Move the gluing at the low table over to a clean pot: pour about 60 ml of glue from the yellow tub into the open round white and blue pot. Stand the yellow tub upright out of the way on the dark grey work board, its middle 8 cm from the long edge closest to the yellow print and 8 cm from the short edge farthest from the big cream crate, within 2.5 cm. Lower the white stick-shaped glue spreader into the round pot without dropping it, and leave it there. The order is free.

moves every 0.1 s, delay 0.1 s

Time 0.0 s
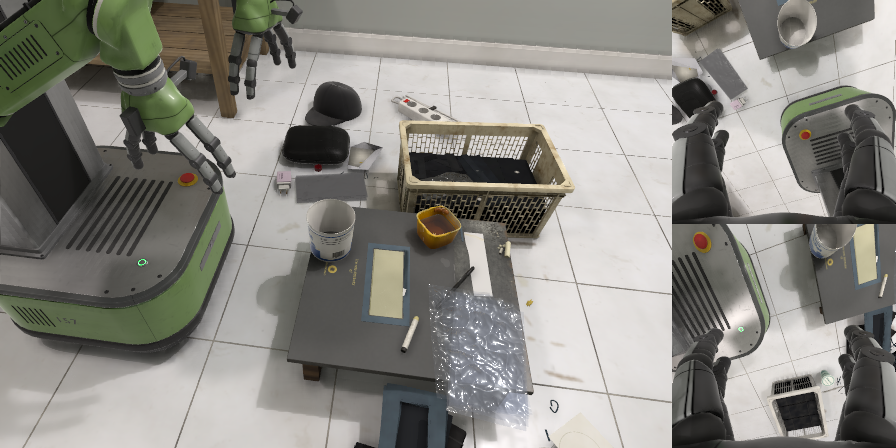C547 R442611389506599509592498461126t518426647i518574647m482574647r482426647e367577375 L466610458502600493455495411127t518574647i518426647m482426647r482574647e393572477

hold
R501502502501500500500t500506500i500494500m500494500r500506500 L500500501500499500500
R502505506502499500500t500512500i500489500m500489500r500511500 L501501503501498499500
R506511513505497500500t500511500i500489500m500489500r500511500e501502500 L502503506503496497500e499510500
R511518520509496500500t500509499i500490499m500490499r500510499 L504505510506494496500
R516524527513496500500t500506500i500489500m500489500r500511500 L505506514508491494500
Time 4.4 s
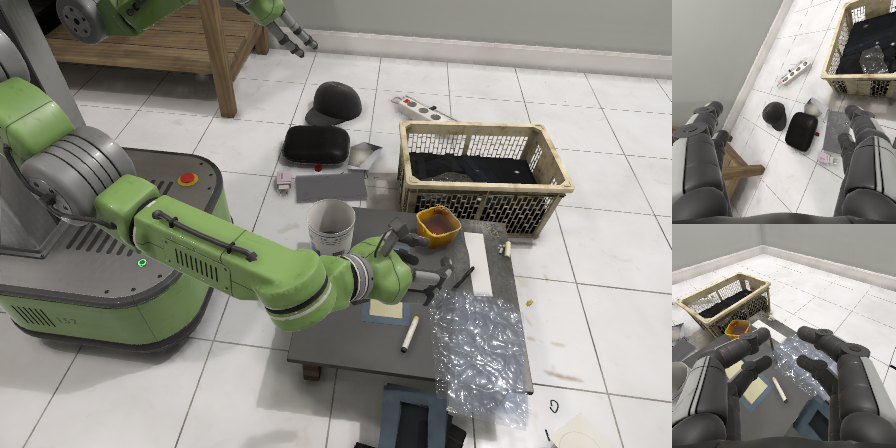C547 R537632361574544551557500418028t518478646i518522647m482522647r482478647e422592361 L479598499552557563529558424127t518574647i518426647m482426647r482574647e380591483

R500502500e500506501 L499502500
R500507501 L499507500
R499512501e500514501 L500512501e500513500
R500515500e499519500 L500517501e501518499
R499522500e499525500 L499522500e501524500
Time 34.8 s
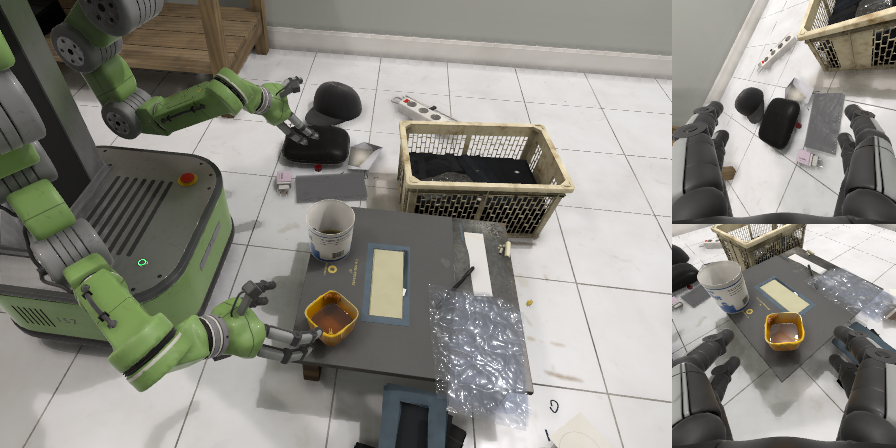C547 R482665356560558556568500427108t518438646i518562647m482562647r482438647e391647373 L479656499552557563529558424127t518574647i518426647m482426647r482574647e379649483

hold
hold
hold
hold
hold
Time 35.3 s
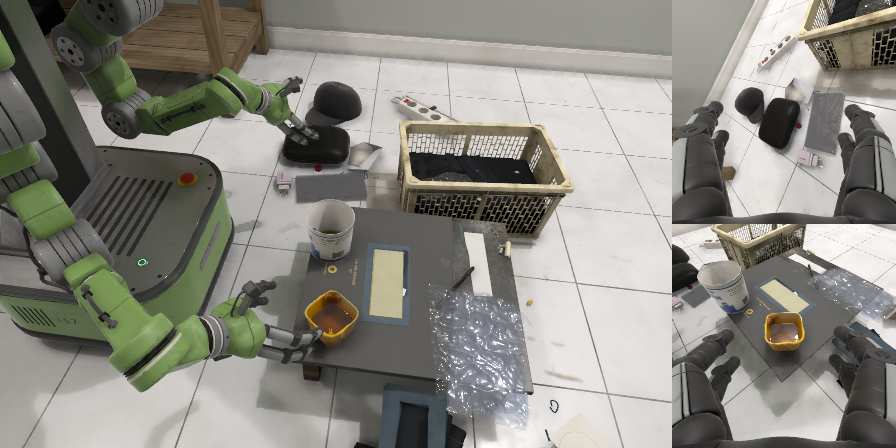C547 R482665356560558556568501427108t518438646i518562647m482562647r482438647e392647373 L479656499552557563529558424127t518574647i518426647m482426647r482574647e379649483

hold
hold
hold
hold
hold
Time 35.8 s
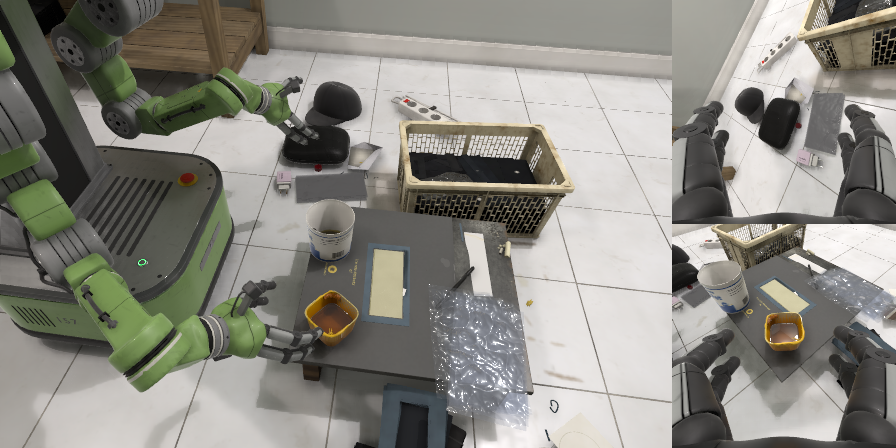C547 R482665356560558556568501427108t518438646i518562647m482562647r482438647e392647373 L479656499552557563529558424127t518574647i518426647m482426647r482574647e379649483

hold
hold
hold
hold
hold
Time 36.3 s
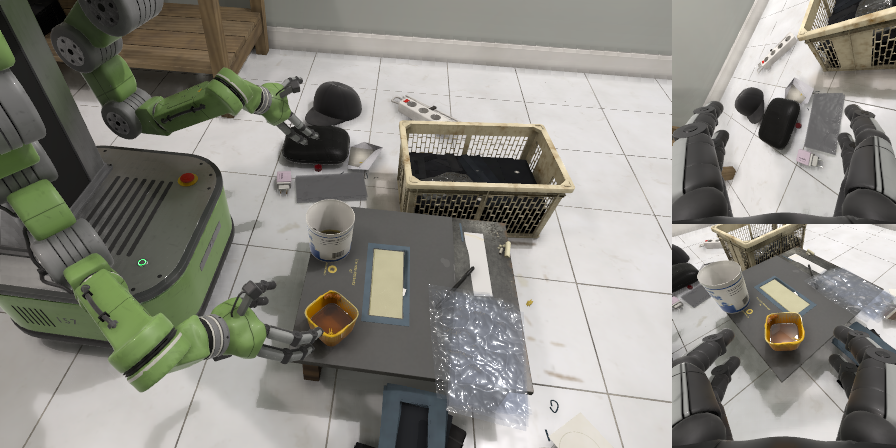C547 R482665356560558556568501427108t518438646i518562647m482562647r482438647e392647373 L479656499552557563529558424127t518574647i518426647m482426647r482574647e379649483

hold
hold
hold
hold
hold
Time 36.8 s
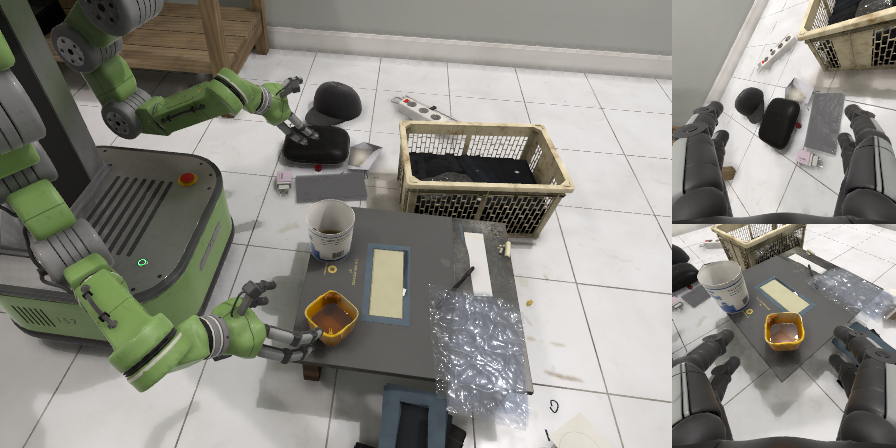C547 R482665356560558556568501427108t518438646i518562647m482562647r482438647e392647373 L479656499552557563529558424127t518574647i518426647m482426647r482574647e379649483

done
